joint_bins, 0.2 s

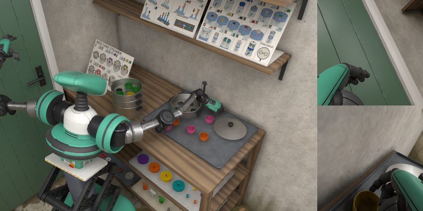R joints 90 29 -55 28 17 -65 96, 773 -510 829, 40 -6 -91, 9 -99 11, 41, tips 15 9 125, 15 85 125, 7 44 74, -10 40 66, -21 39 59. L joints 123 115 -6 120 88 -104 35, 149 471 1309, 72 30 -62, -45 -48 -75, 96, tips 15 12 123, 21 -106 124, 4 -106 125, -13 -107 122, -28 -104 102. Torso joints 144. Base. Camera -699 -896 2052, 68 38 -63, 49 -87 0

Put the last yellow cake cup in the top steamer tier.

128 128 128 128 128 128 128 97 128 131 128 128 125 128 128 128 128 128 128 128 128 128 128 128 128 128 128 128 128 128 255 128 128 128 128 128 128 128 128 128 128 128 128 128 128 128 128 128 128 128
